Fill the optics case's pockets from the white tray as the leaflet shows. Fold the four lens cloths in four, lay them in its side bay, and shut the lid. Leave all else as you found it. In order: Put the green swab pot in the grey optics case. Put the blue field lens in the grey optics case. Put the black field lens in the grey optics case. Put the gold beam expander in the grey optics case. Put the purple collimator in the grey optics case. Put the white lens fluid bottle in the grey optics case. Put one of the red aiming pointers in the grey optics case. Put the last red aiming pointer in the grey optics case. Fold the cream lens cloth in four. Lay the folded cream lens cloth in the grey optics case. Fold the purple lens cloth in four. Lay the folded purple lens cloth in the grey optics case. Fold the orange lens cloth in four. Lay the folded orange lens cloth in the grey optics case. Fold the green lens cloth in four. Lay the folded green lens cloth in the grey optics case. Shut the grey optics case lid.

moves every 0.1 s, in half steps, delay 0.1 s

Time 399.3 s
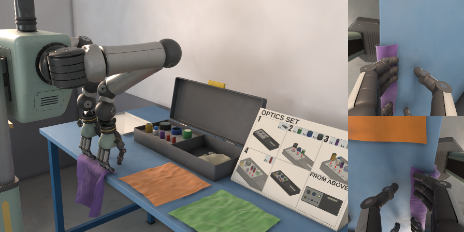C519 R443661580510599510429514431033t500474645i523524647m500525646r477524647e494547561 L419661609510599510571486569033t500526645i523475646m500476647r477475647e396556664

R489502489500502500500 L491502492500504500500
Ri500503500
hold
Ri500503501 L498502497
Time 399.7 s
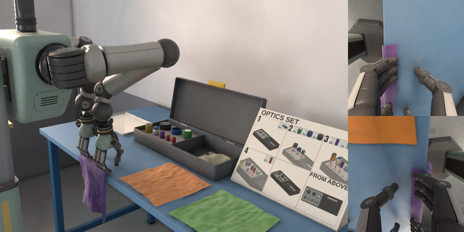C519 R441661578510599509427514433033t500474645i523524646m500525646r477525646e493547563 L418661608510599509573486567034t500526645i523475646m500475646r477475647e397556664

Rr500501501
Rm500500501
Lm500500501
Ri500503501
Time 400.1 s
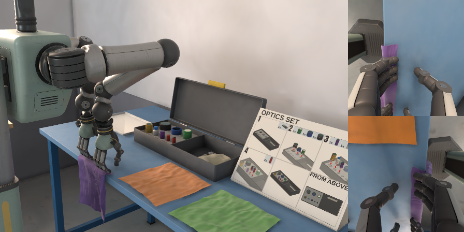C519 R441661578510599509427513432033t500474645i523524647m500525647r477525647e493547563 L418661608510599509573487567034t500526645i523475646m500475646r477475647e397556663

hold
hold
Lm500499500
hold
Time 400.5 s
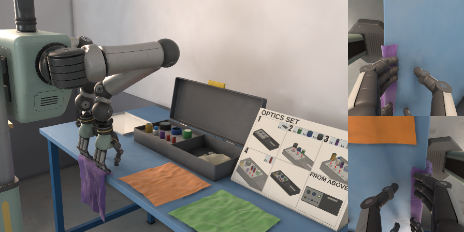C519 R441661578510599509427513432033t500474645i523524647m500525647r477525647e493547563 L417661608510599509573487567033t500526645i523475647m500476647r477475647e397556663

Li500497502
hold
Rr500501500
hold
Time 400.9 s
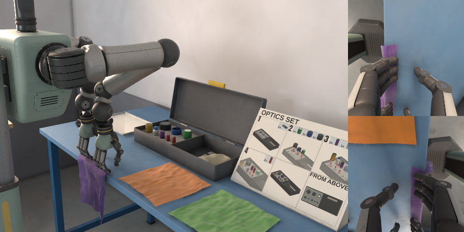C519 R441661578510599509427513432033t500474645i523524647m500525647r477525647e493547563 L417661608510599509573487567033t500526645i523475647m500476647r477475647e397556663

hold
hold
Li500497501
hold
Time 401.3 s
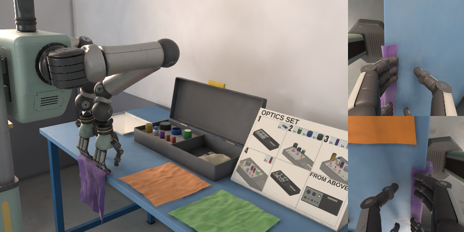C519 R441661578510599509427513432033t500474645i523524647m500525647r477525647e493547563 L417661608509599509573487567033t500526645i523475647m500475647r477475647e397556663

hold
hold
hold
hold
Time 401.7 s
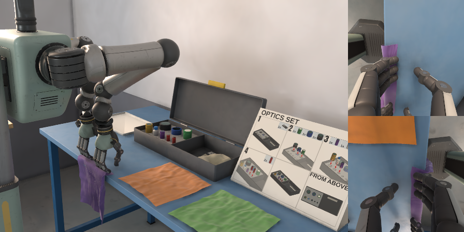C519 R441661578510599509427513432033t500474645i523524647m500525647r477525647e493547563 L417661608509599509573487567033t500526645i523475647m500475647r477475647e397556663

hold
Li500497500
Rm500500499
R503502500r500499500 L501502502500500497500t500499500i500499500m500501500r500501500
R506500505500502497500i500502500 L506502505
